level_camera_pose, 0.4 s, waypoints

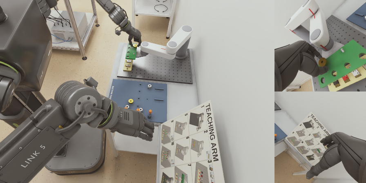R -6 451 187, 1 100 0, 100 -1 5, 81, tips 13 -10 103, 18 89 104, 3 90 105, -11 90 102, -24 88 86. L 3 688 815, -1 100 1, -100 -1 3, 13, tips 14 -22 104, 13 -58 105, 6 -36 54, -8 -34 49, -18 -34 44. Base. Camera 807, 2 82 57, 100 -2 0
R499613297501600500600499505081t500500500i500500500m500500500r500500500l500500500 L501672454499600501400499503013t500500500i500500500m500500500r500500500l500500500 B500500500

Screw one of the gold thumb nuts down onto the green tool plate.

R499613297500600500600500505081 L501672453499600500444500417012t499499500m500499499r500500499l500500499
